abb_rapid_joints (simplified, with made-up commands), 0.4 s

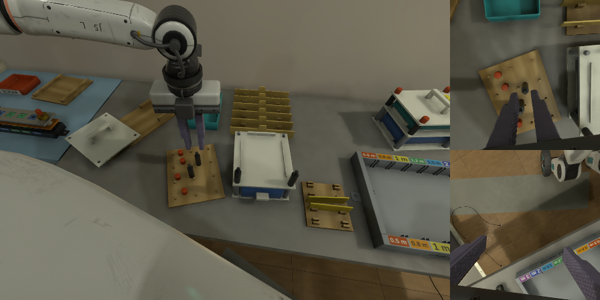R joints 139 88 -116 116 -78 109 -132, 329 -425 218, 0 0 -100, 30 95 0, 128. L joints 112 59 -117 118 -83 78 85, 395 262 98, 0 0 -100, 47 -88 0, 21. Torso joints 333. Base. Head 29 52. Camera 136 36 495, 54 30 -78, 48 -88 0
T_ROB_R: MoveAbsJ [138.9,87.7,-116.4,116.5,-78.0,109.4,-132.1], v10, fine, tool0;
T_ROB_R: g_MoveTo 128.0;
T_ROB_L: MoveAbsJ [112.2,58.6,-116.6,118.5,-83.3,78.2,84.6], v10, fine, tool0;
T_ROB_L: g_MoveTo 20.9;
Set_torso [333.0];
Set_base [0.0,0.0,0.0];
Set_head [28.6,51.6];

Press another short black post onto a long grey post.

T_ROB_R: MoveAbsJ [138.9,87.6,-116.4,116.5,-78.0,109.3,-132.1], v10, fine, tool0;
T_ROB_L: MoveAbsJ [111.4,58.5,-116.9,118.4,-84.1,77.6,84.7], v10, fine, tool0;
Set_base [-0.1,0.0,0.0];
